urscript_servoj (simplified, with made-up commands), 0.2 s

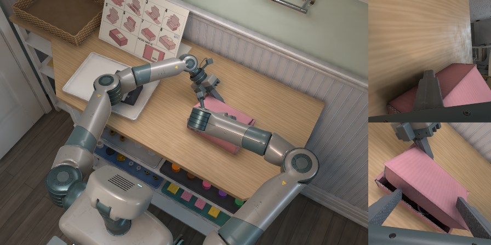R joints 104 19 -92 116 -112 91 -113, 619 -10 986, 58 -1 -82, 42 -85 31, 121. L joints 81 26 -82 64 -55 63 -155, 756 21 882, -1 -77 -64, -1 -64 77, 0. Torso joints 599. Base. Camera -110 -291 2224, 45 27 -85, 54 -84 2
right: servoj([1.8198, 0.3268, -1.6132, 2.0299, -1.9561, 1.5920, -1.9802])
right: rq_move(15)
left: servoj([1.4159, 0.4486, -1.4315, 1.1091, -0.9671, 1.0953, -2.7012])
left: rq_move(255)
set_torso([0.599])
set_base([0.000, 0.000, 0.0000])

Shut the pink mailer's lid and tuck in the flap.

right: servoj([1.7857, 0.3358, -1.6122, 2.0767, -1.9922, 1.6194, -1.8057])
left: servoj([1.4154, 0.4514, -1.4325, 1.1170, -0.9693, 1.0896, -2.6964])
set_base([0.000, 0.000, -0.0001])
